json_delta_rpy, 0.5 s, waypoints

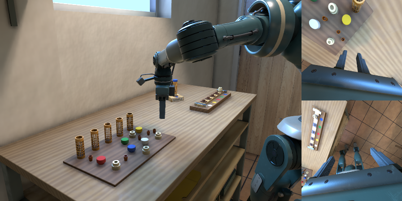R 399 -121 377, 0 0 -100, 0 -100 0, 110. L 164 520 75, 1 0 -100, 98 -19 1, 30. Base. Camera -690 648 392, 95 -9 -29, -10 -100 0

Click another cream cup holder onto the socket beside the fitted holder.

{"right": {"position": {"x": -0.1, "y": 0.0, "z": 0.0}}, "left": {"position": {"x": -74.6, "y": 26.1, "z": -18.4}, "rotation": {"roll": 0.1, "pitch": 0.2, "yaw": 0.1}}, "base": {"forward": -0.2, "left": 0.0, "turn_left": 0.0}}
